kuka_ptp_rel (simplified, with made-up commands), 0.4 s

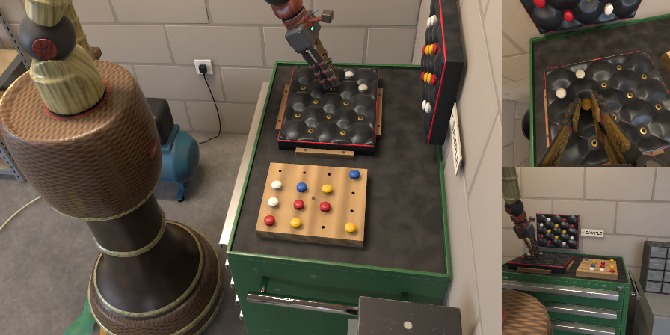R joints -20 23 24 97 -56 17 -99, 693 164 50, 48 -9 -87, -18 -98 0, 22. Torso joints 334. Camera 770 -910 899, -20 64 -74, 98 18 -11

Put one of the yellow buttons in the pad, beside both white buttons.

PTP_REL {A1 0.02, A2 0.10, A3 0.85, A4 -0.51, A5 -1.11, A6 -0.25, A7 1.15}
GRIP(0.0)
